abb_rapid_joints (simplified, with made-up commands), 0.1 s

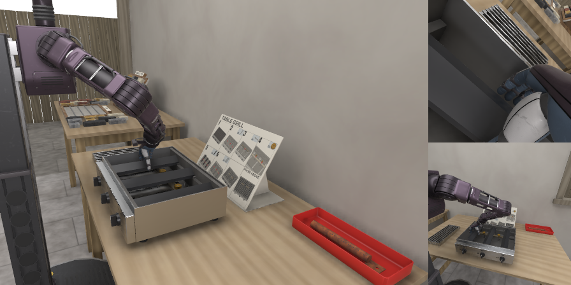R joints 54 55 -100 105 89 -31 -54, 342 -125 71, 1 0 -100, -2 100 0, 71, tips 13 -3 105, 18 81 105, 3 81 105, -11 81 102, -23 80 90. Torso joints 810. Base. Camera 2 -1234 537, 49 82 -31, 86 -51 3
MoveAbsJ [53.8,55.1,-99.7,105.2,89.4,-30.9,-54.4], v10, fine, tool0;
g_MoveTo 70.9;
Set_thumb [12.8,-2.7,104.6];
Set_index [17.9,80.6,105.4];
Set_middle [3.3,80.9,105.5];
Set_ring [-10.6,81.2,102.2];
Set_little [-23.2,80.3,89.7];
Set_torso [810.5];
Set_base [0.0,0.0,0.0];

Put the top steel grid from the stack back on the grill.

MoveAbsJ [58.0,58.7,-98.4,112.5,87.3,-35.0,-48.2], v300, fine, tool0;
g_MoveTo 64.6;
Set_thumb [12.8,2.3,104.6];
Set_index [17.9,75.6,105.4];
Set_middle [3.3,75.9,105.5];
Set_ring [-10.6,76.2,102.2];
Set_little [-23.2,77.3,90.7];
